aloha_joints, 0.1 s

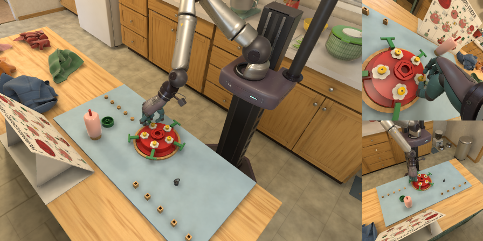R joints 74 61 49 121 -140 34 104, 457 -202 67, 0 0 -100, 92 -40 0, 15, tips 17 26 106, 17 68 108, 6 44 74, -10 40 66, -21 39 59. Torso joints 797. Base. Camera 987 322 843, -58 -41 -71, -64 76 9
[1.288, 1.058, 0.858, 2.114, -2.442, 0.598, 1.819, 0.15, 0.017, 0.026, 0.106, 0.017, 0.068, 0.108, 0.006, 0.044, 0.074, -0.010, 0.040, 0.066, -0.021, 0.039, 0.059, 0.797, 0.000, 0.000, 0.000]

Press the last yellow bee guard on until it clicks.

[1.288, 1.097, 0.850, 2.105, -2.477, 0.616, 1.826, 0.16, 0.017, 0.026, 0.106, 0.017, 0.067, 0.108, 0.006, 0.043, 0.074, -0.010, 0.041, 0.066, -0.021, 0.039, 0.059, 0.797, 0.000, 0.000, 0.000]
